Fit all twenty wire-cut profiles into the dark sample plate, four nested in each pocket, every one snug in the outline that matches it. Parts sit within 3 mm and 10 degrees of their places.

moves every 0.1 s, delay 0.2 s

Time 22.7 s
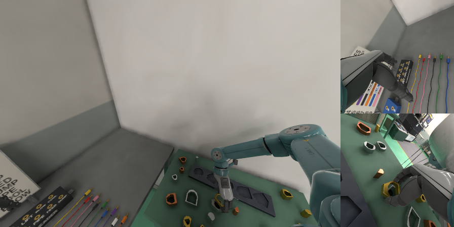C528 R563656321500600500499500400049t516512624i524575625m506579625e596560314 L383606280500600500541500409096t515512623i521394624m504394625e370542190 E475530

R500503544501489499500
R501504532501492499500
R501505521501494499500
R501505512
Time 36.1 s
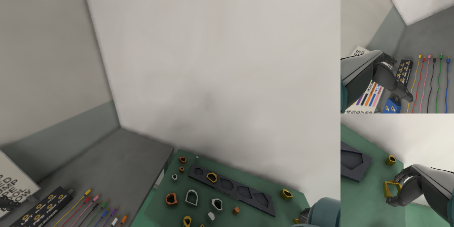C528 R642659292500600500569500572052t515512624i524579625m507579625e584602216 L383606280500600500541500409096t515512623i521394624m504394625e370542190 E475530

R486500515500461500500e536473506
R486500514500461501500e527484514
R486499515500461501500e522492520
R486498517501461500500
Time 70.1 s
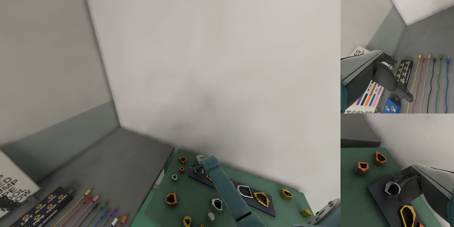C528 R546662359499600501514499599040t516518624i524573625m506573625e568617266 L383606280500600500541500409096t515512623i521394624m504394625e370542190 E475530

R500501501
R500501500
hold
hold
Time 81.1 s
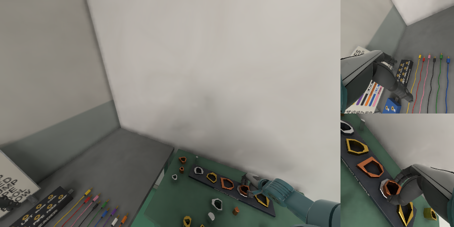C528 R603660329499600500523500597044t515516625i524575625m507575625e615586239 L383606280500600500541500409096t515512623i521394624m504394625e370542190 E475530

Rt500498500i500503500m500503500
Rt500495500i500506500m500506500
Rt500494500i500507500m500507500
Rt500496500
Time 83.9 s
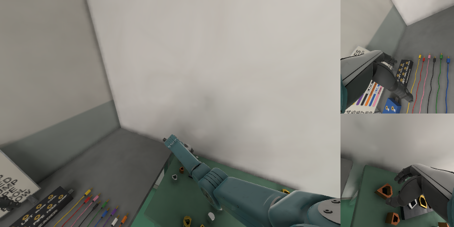C528 R526656378501600500587500549057t515510625i524582625m507583626e539600302 L383606280500600500541500409096t515512623i521394624m504394625e370542190 E475530

hold
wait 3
R498507504t500505500i500495500m500495500
R496514507
R496517506i500495500m500495500
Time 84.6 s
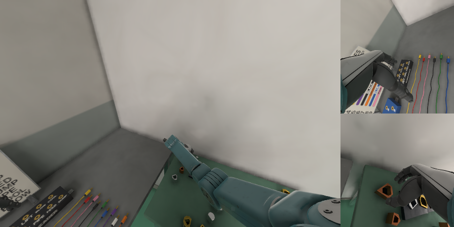C528 R526656378500600500587500549057t515510625i524582625m507582626e539599302 L383606280500600500541500409096t515512623i521394624m504394625e370542190 E475530

R498515503t500504500i500495500m500494500
R499509500t500504500i500495500m500494500
Rt500504500i500495500m500494500
Rt500504500i500495500m500494500
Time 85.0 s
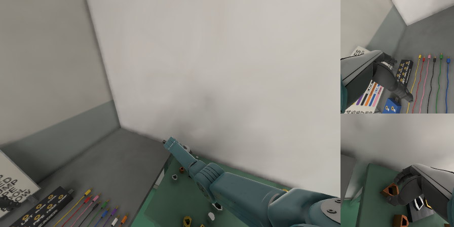C528 R525663380501600500587500549044t515516625i524575625m507575626e536596305 L383606280500600500541500409096t515512623i521394624m504394625e370542190 E475530

Rt500505500i500495500m500500499
Rt500505499i500498500m500498499
Rt500513498i499496499m500494498
Rt501520495i499491498m499490497
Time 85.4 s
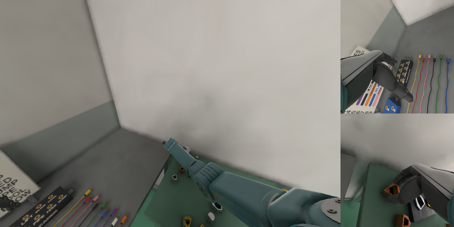C528 R525663380500600500587500550038t515518625i524571626m507572625e536596305 L383606280500600500541500409096t515512623i521394624m504394625e370542190 E475530

Rt502521495m499490497
Rt502522495i499489498m499488497
hold
Ri499488497
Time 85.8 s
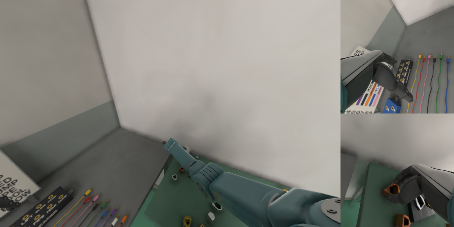C528 R525663380500600500587500550036t515520624i524571626m506571625e536596304 L383606280500600500541500409096t515512623i521394624m504394625e370542190 E475530

R500497500i499489497
R501492500
R506485498500497501500
R513478492500492500500
R524477485500485500500
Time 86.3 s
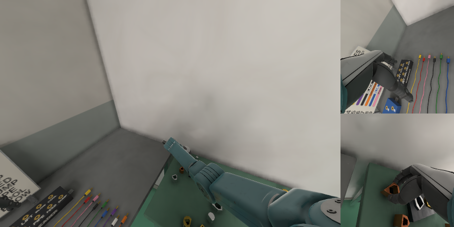C528 R525661380500600500587500550035t515520624i524571625m506570626e538598303 L383606280500600500541500409096t515512623i521394624m504394625e370542190 E475530

R535481478500478500500
R543488473500474500500e570522465
R546493471499471500500
R547497471499470500500
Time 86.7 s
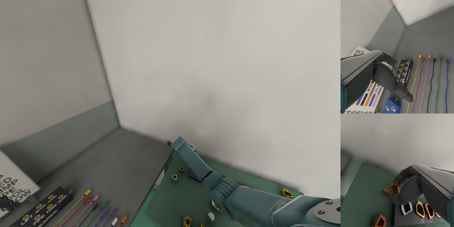C528 R536653373500600501572500570035t516520625i524571625m506570626e560609290 L383606280500600500541500409096t515512623i521394624m504394625e370542190 E475530

R547499471500471500500
R547500471500471500500
R547500471500471501500
R547500471500471501500
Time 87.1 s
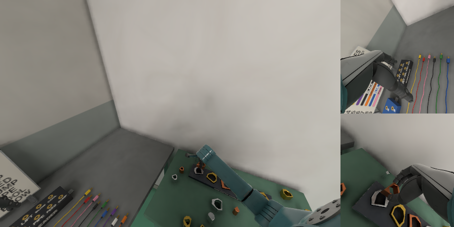C528 R553652362500600500542500591035t516520625i524571625m506570626e583609278 L383606280500600500541500409096t515512623i521394624m504394625e370542189 E475530

R547500471500471500500e563445473
R547499471499471500500e556435480
R546499471499471501500e544434485
R541499475500474501500e530444490
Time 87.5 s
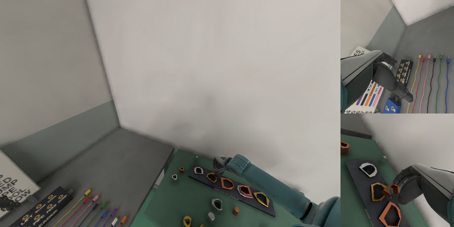C528 R573652349500600501500499600035t516520625i524571625m506570626e611592263 L383606280500600500541500409096t515512623i521394624m504394625e370542190 E475530

R533499481500481500500e518458497
R525500485500485500500e512465504
R522500486500486500500e509468506
R524501486499487499500e505481500
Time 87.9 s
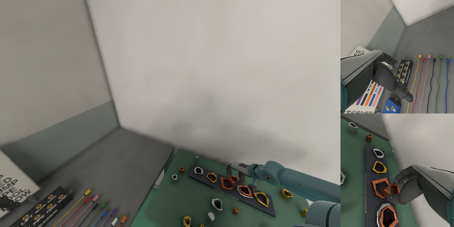C528 R589652338499600500464499593035t516520625i524571625m506570626e625569258 L383606280500600500541500409096t515512623i521394624m504394625e370542190 E475530

R526500487499486499500e500503485
R526500485500485500500e496520473
R524500484501484500500e493526473
R527501482500482500500e490529478
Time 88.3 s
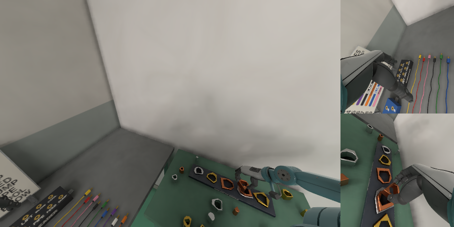C528 R599652332500600499446500584035t516520625i524571625m506570626e627562257 L383606280500600500541500409096t515512623i521394624m504394625e370542189 E475530

R531501481500480500500e488529485
R528503482500482500500e491520494
R521504486500486500500
R513503491500491499500
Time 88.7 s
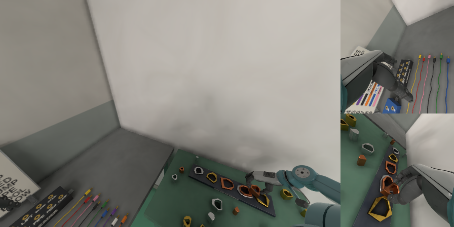C528 R612652324499600501424498565035t516520625i524571625m506570626e622575247 L383606280500600500541500409096t515512623i521394624m504394625e370542190 E475530

R507503496499495499500
R503502498
hold
hold
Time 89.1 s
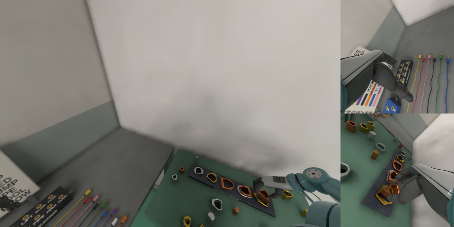C528 R617654320499600500417499556035t516520625i524571625m506570626e622576248 L383606280500600500541500409096t515512623i521394624m504394625e370542190 E475530

R500500500
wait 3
R500503500502499499500
R500506500503499499500
R500507500502499499500
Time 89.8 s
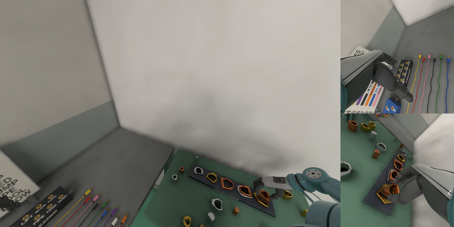C528 R617654320499600500417499556035t516520625i524571625m506570626e622577248 L383606280500600500541500409096t515512623i521394624m504394625e370542190 E475530

R500505500
R500503500
R499501499500499500500
R500501499500500500500
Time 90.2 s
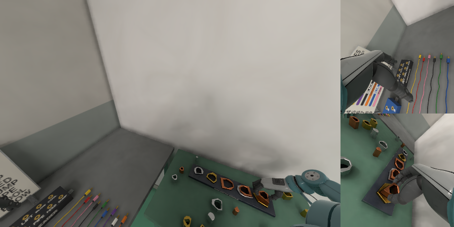C528 R617657320500600503416499555035t516520625i524571625m506570626e621578248 L383606280500600500541500409096t515512623i521394624m504394625e370542190 E475530

R500501499500502500500
R501501500
R501500500500499500500
R500500501
